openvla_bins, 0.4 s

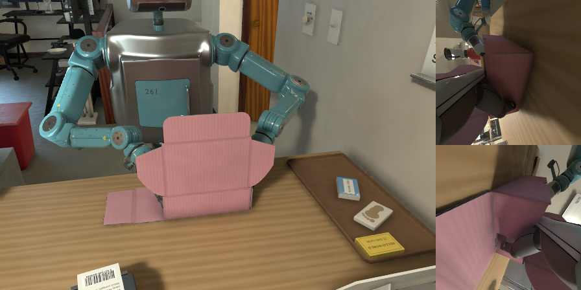R -141 156 905, 10 89 -44, 99 -2 17, 0, tips 18 46 123, 26 58 124, 4 55 124. L 79 133 953, 12 96 -27, 98 -7 20, 3, tips 14 -39 122, 19 -57 122, 4 -58 123. Base. Camera 593, 1 -88 -47

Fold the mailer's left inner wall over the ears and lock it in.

128 128 128 128 128 128 0 128 128 128 128 128 128 128 128 128 128 107 117 128 128 128 0 128 128 128 128 128 128 128 128 128 128 128 128
